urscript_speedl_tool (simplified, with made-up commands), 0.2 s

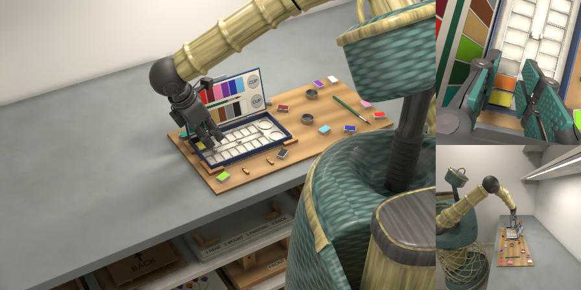R -27 1017 1258, 38 90 22, 49 1 -87, 29. Camera 1827, 0 64 77, 100 1 0

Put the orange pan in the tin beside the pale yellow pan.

speedl(in_tool([0.006, 0.000, -0.011, 0.00, 0.00, 0.00]), a=5)
rq_move(156)
